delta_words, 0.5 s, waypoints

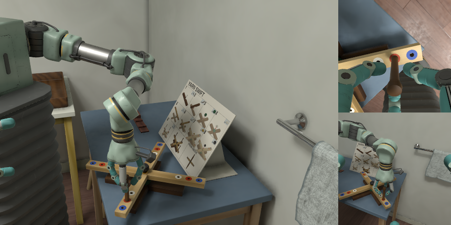R -324 309 557, 79 7 61, 54 39 -74, 142, tips 0 -82 147, 71 41 147, -71 41 147. L -113 574 759, 2 100 0, 2 0 -100, 29, tips 0 22 146, 20 -11 146, -19 -12 146. Base. Camera 1477, 1 42 91, 100 -2 0

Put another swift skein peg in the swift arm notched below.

R up 1 L up 60 away 20 open 4t500502500i502499500m498499500 B500500500
